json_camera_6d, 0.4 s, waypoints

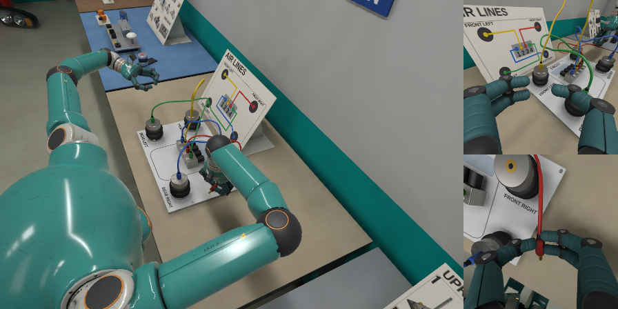R -53 106 1009, -8 53 85, 82 52 -25, 6, tips 0 -14 130, 12 8 132, -12 11 131. L -323 -292 1276, 87 49 3, -34 65 -68, 30, tips 0 24 130, 12 -23 131, -12 -23 131. Base. Camera 1668, 6 -71 -70
{"right": {"position": [-0.053, 0.106, 1.009], "rotation": [0.573, -0.670, 0.472, 0.816, 0.523, -0.247], "gripper": 0.006, "thumb": [0.000, -0.014, 0.130], "index": [0.012, 0.008, 0.132], "middle": [-0.012, 0.011, 0.131]}, "left": {"position": [-0.323, -0.292, 1.276], "rotation": [0.354, -0.585, -0.729, -0.339, 0.646, -0.684], "gripper": 0.030, "thumb": [0.000, 0.024, 0.130], "index": [0.012, -0.023, 0.131], "middle": [-0.012, -0.023, 0.131]}, "base": [0.000, 0.000, 0.000]}

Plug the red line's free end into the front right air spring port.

{"right": {"position": [-0.029, 0.053, 1.007], "rotation": [0.503, -0.841, 0.199, 0.860, 0.509, -0.023], "gripper": 0.000, "thumb": [0.000, 0.002, 0.119], "index": [0.012, -0.006, 0.122], "middle": [-0.012, -0.002, 0.123]}, "left": {"position": [-0.323, -0.292, 1.276], "rotation": [0.355, -0.585, -0.729, -0.339, 0.646, -0.684], "gripper": 0.030, "thumb": [0.000, 0.024, 0.130], "index": [0.012, -0.024, 0.131], "middle": [-0.012, -0.023, 0.131]}, "base": [0.000, 0.000, 0.000]}
